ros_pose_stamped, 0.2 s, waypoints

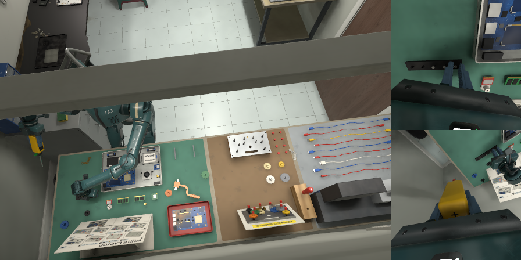R 336 -289 350, 58 -8 -81, 14 99 0, 42. L 521 -49 24, 0 1 -100, 0 100 1, 14. Base. Camera 659 643 1529, -39 -9 -92, -14 99 -3
right_pose: {position: {x: 0.3361, y: -0.2888, z: 0.3502}, orientation: {x: 0.068, y: 0.950, z: -0.021, w: 0.305}}
right_gripper: {position: 0.0418}
left_pose: {position: {x: 0.5211, y: -0.0493, z: 0.0244}, orientation: {x: 0.000, y: 1.000, z: 0.004, w: 0.002}}
left_gripper: {position: 0.0141}
base: {forward: 0.0000, left: 0.0000, turn_left: 0.000}

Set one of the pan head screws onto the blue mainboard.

right_pose: {position: {x: 0.3360, y: -0.2887, z: 0.3512}, orientation: {x: 0.068, y: 0.949, z: -0.021, w: 0.306}}
right_gripper: {position: 0.0320}
left_pose: {position: {x: 0.5209, y: -0.0497, z: 0.0244}, orientation: {x: 0.000, y: 1.000, z: 0.004, w: 0.002}}
left_gripper: {position: 0.0091}
